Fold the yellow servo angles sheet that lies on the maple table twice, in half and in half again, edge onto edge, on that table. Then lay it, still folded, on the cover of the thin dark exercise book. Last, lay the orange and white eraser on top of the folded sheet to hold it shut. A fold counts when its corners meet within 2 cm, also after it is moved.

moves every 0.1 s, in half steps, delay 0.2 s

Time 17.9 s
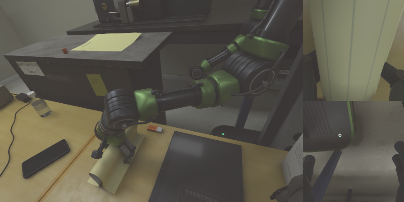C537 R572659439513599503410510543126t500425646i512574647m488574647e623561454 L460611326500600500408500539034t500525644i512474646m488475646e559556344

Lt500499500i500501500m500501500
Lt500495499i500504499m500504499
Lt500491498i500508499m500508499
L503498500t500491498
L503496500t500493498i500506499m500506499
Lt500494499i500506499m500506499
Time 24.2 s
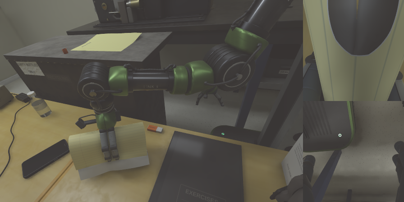C537 R572659439513599503410510543126t500425646i512574647m488574647e623561454 L458600319502584445482554582000t500509645i512491646m488492646e546550347

L503506498479538488500i500502499
L501512502483532490500t500498499m500502499
L502520506487524492500
L503530515
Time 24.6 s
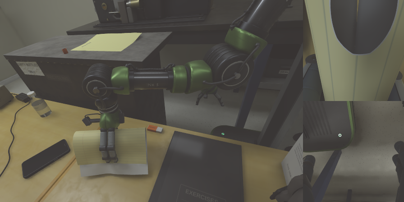C537 R572659439513599503410510543126t500425646i512574647m488574647e623561454 L457601318494576436504564576000t500509645i512492646m488492646e546551349

L505536524
L506536528t500499500m500501500
L505530524507500500500
L504518512523500498500
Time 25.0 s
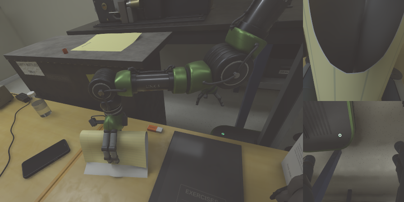C537 R572659439513599503410510543126t500425646i512574647m488574647e623561454 L458607321491574434510567574000t500508645i512492646m488493646e547551351

L504508505536500495500i500501500
L503502500545500494500t500501500i500499500m500499500
L502500503548500494500t500505500i500495500m500495500
L502500503548500494500t500506500i500494500m500494500
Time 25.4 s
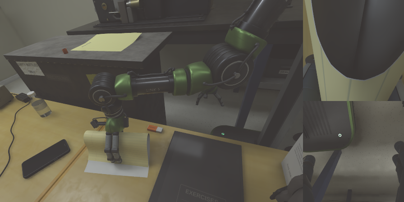C537 R572659439513599503410510543126t500425646i512574647m488574647e623561454 L458610323493584447511554584000t500509645i512492646m488492646e546550348

L501498504546500496500t500509500i500492500m500491500
L502498503542500496500m500494500
L504498505536500495500t500509501i500493501m500493501
L502500506529500496500t500508501m500496500
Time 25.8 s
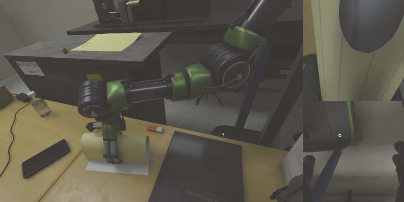C537 R572659439513599503410510543126t500425646i512574647m488574647e623561454 L458610324496596471512530595014t500516645i512485646m488484646e543548343

L503500508522500496500t500511501i500494500m500494500
L503500508519500499500t500510501
L503500508516500498500t500511501i500494500m500494500
L503502508513500498500t500509500
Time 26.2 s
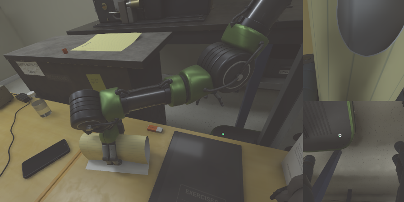C537 R572659439513599503410510543126t500425646i512574647m488574647e623561454 L458610326498599485513515598028t500524645i512479646m488479646e540546340

L503502508509500498500
hold
Li500501500m500501500
Lt500498500i500503499m500503499
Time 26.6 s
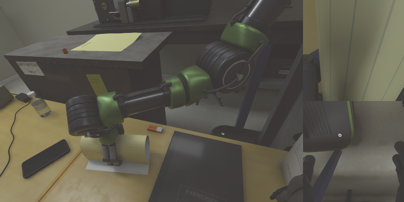C537 R572659439513599503410510543126t500425646i512574647m488574647e623561454 L458611327499600492513508599039t500531645i512475647m488475647e539546338

Lt500497500
hold
hold
Lt500498500
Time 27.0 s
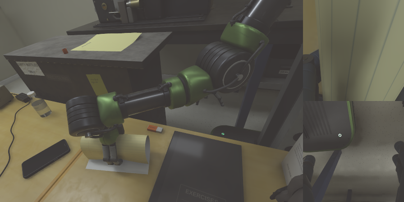C537 R572659439513599503410510543126t500425646i512574647m488574647e623561454 L458611327499600492513508599034t500529645i512477646m488477646e539546338

L502498499
L502498496496500501500
L501498494491500502500
L501498494487500502500t500499500i500501500
L501498494484500502500
L504498495481500501500
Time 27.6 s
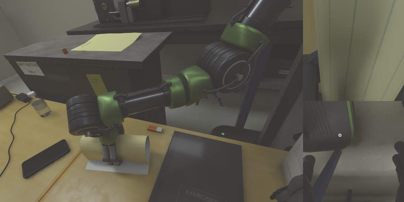C537 R572659439513599503410510543126t500425646i512574647m488574647e623561454 L458611326498599488513512598033t500528645i512477646m488477646e540546339

L502500496478500504500
L502500496472500503500
L502500493466500505500m500501500
L503500490459500505500
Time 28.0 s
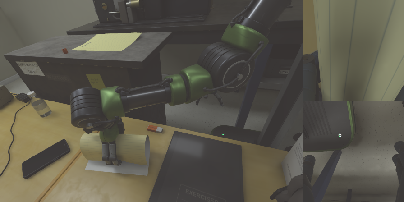C537 R572659439513599503410510543126t500425646i512574647m488574647e623561454 L458610325497597477513523596032t500527645i512478646m488477646e541547341

L503502490453500507500
L504502495450500507500
L502504499452500506500t500501501
L503502500455500506500t500501501i500501500m500501500
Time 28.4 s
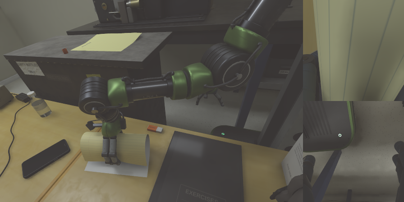C537 R572659439513599503410510543126t500425646i512574647m488574647e623561454 L458609324493589455512545588029t500525644i512478646m488478646e545550346

L503502500462500506500
L503500500472500503500
L503490498t500502501i500501500m500501500
L503472490496500501500i500501500
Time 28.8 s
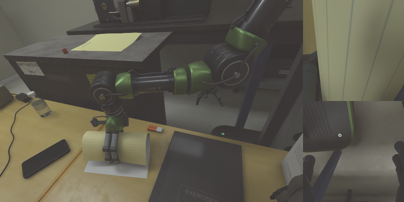C537 R572659439513599503410510543126t500425646i512574647m488574647e623561454 L458609323491577437510564577027t500523644i512479646m488479646e547551350

L502458489506498501500
L500448493513492501500i500501500m500501500
L500456497517484503500
L500468500520472507500
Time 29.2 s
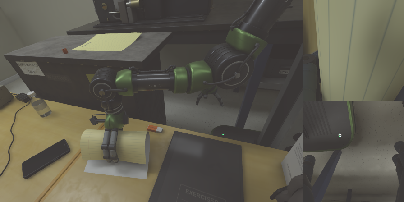C537 R572659439513599503410510543126t500425646i512574647m488574647e623561454 L458604322492578437509563577028t500525645i512480646m488480646e547551350

L500482503520464510500
L500490503521460512500
L501492504521458512500
L501492504521458512500
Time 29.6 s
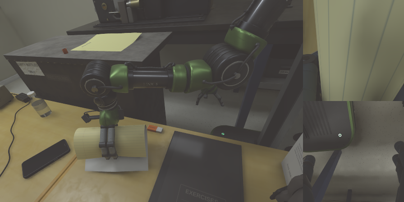C537 R572659439513599503410510543126t500425646i512574647m488574647e623561454 L458600322498584446492554584027t500525645i512480646m488480646e546550348

L501492504519458513500
L501494504519458513500
L502494506521458512500
L504494505521458512500
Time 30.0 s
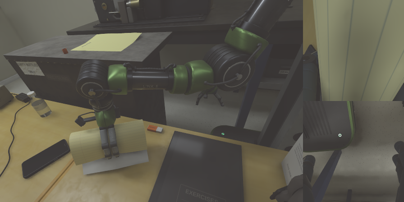C537 R572659439513599503410510543126t500425646i512574647m488574647e623561454 L457599323504590456468543585027t500525645i512480646m488480646e546550346

L504494505521458512500
L502494506522458513500
L502494506519458513500
L502496506519458513500
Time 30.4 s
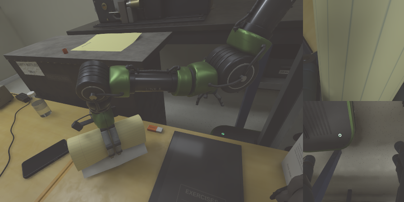C537 R572659439513599503410510543126t500425646i512574647m488574647e623561454 L458599324507595469445529578027t500525645i512480646m488480646e547551345

L503496508519458513500
L502496506521458512500
L503496508521458512500
L502494506522458513500
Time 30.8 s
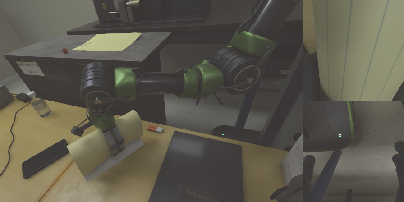C537 R572659439513599503410510543126t500425646i512574647m488574647e623561454 L458598325506598482426517565027t500525645i512480646m488480646e550552344

L503494508519458513500
L505496506519460513500
L504496505517466510500
hold
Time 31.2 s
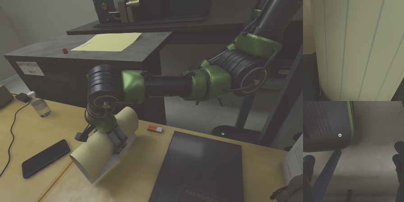C537 R572659439513599503410510543126t500425646i512574647m488574647e623561454 L458598327502600495412504547027t500525645i512480646m488480646e555554344

hold
hold
hold
hold
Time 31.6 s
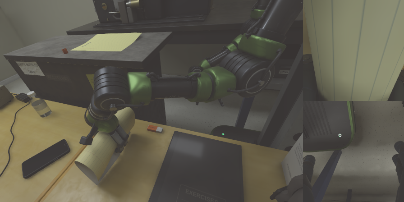C537 R572659439513599503410510543126t500425646i512574647m488574647e623561454 L458598327500600500408500538027t500525645i512480646m488480646e556555344

hold
hold
hold
hold
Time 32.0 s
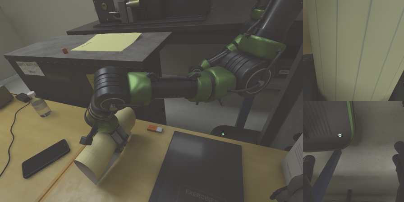C537 R572659439513599503410510543126t500425646i512574647m488574647e623561454 L458598327500600500408500539027t500525645i512480646m488480646e556555344

hold
L506498501t500501501i500498501m500498501
Lt500505501i500492501m500492501
Lt500507501i500490501m500490501
hold
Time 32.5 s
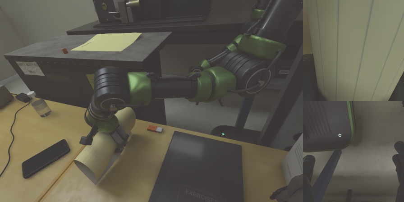C537 R572659439513599503410510543126t500425646i512574647m488574647e623561454 L458598327500600500408500539029t500525645i512479646m488479646e557555344

Li500495500m500495500
hold
Lt500503500i500496500m500496500
L504496499t500503500i500496500m500496500
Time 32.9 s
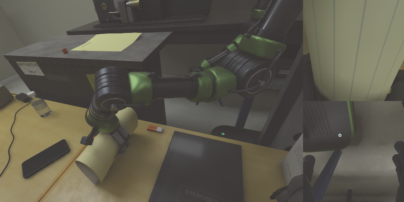C537 R572659439513599503410510543126t500425646i512574647m488574647e623561454 L458598327500600500408500539044t500532646i512470647m488470647e557555344

hold
hold
L503498500t500504500i500496500m500496500
L503498500t500504500i500496500m500496500
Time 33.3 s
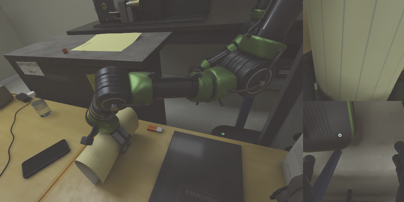C537 R572659439513599503410510543126t500425646i512574647m488574647e623561454 L458598327500600500408500539051t500534646i512467647m488467647e557555344

hold
hold
Lt500504500i500496500m500496500
L504498499m500496500
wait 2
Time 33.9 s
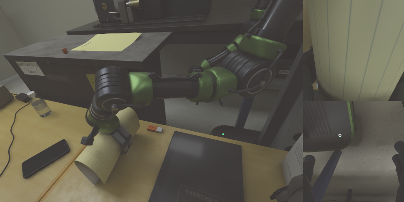C537 R572659439513599503410510543126t500425646i512574647m488574647e623561454 L458598327500600500408500539060t500539646i512462647m488462647e557555344

Lt500504500i500496500m500496500
Li500496500
L504498502
hold
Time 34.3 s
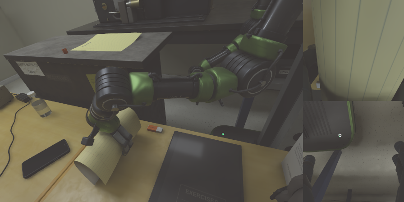C537 R572659439513599503410510543126t500425646i512574647m488574647e623561454 L459598327500600500408500539069t500543646i512458647m488458647e557555344

Lt500504500i500496500m500496500
L504496499i500496500m500496500
hold
hold
L503498500t500504500i500496500m500496500
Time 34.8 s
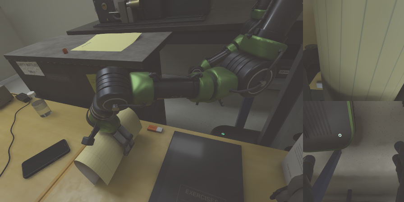C537 R572659439513599503410510543126t500425646i512574647m488574647e623561454 L459598327500600500408500539076t500547646i512454647m488454647e557555344

hold
L504500499t500504500i500496500m500496500
Lt500505500i500495500m500495500
L506500501
L506500501t500506500i500494500m500494500
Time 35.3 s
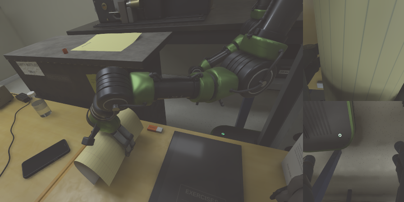C537 R572659439513599503410510543126t500425646i512574647m488574647e623561454 L459598326500600500408500539085t500552646i512450647m488450647e558555344

hold
L504500499t500507500i500493500m500493500
L504502499t500504500i500495500m500495500
Lt500507500i500493500m500493500
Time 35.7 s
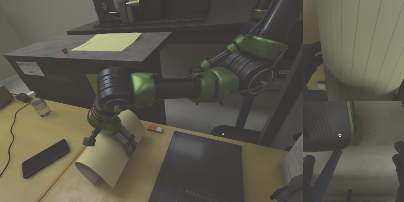C537 R572659439513599503410510543126t500425646i512574647m488574647e623561454 L460598326500600500408500539097t500558646i512444647m488444647e558555344

L506504501
Lt500507500i500493500m500493500
L506504501
L504504499t500507500i500493500m500493500
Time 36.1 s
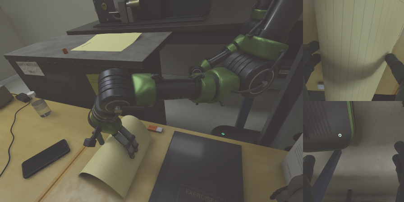C537 R572659439513599503410510543126t500425646i512574647m488574647e623561454 L460599326500600500408500539111t500565646i512437647m488437647e559556344

L504506499
L504506499t500507499i500494499m500494499
L504508499
L504508499t500506498i500494498m500494498
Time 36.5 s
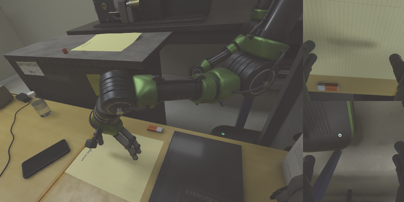C537 R572659439513599503410510543126t500425646i512574647m488574647e623561454 L460600326500600500408500539126t500572646i512429647m488429647e559556344

L504510499t500503499i500496499m500496499
L506510501t500506496i500493496m500493496
L506510501t500504498i500496498m500496498
L504512499t500507495i500493495m500492495
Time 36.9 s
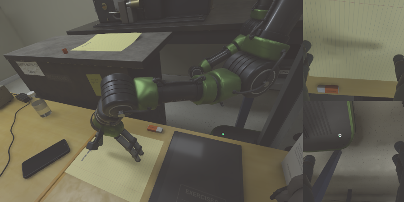C537 R572659439513599503410510543126t500425646i512574647m488574647e623561454 L461602326500600500408500539126t500578644i512423645m488423645e559556344

L503512500t500504498i500496498m500496498
L503514500t500507495i500492495m500492495
L503514500t500504497i500496497m500496497
L503514500t500508494i500492494m500492494
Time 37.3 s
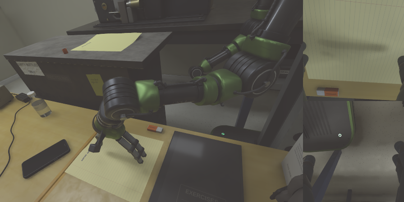C537 R572659439513599503410510543126t500425646i512574647m488574647e623561454 L461604326500600500408500539126t500584640i512417641m488417641e560556344

L503516500t500503498i500497498m500497498
L501516502t500508494i500491494m500492494
L501516502m500494496
hold
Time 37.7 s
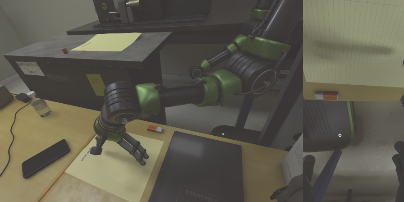C537 R572659439513599503410510543126t500425646i512574647m488574647e623561454 L461607326500600500408500539126t500591635i512411637m488411637e560556344

L503504500
hold
hold
hold
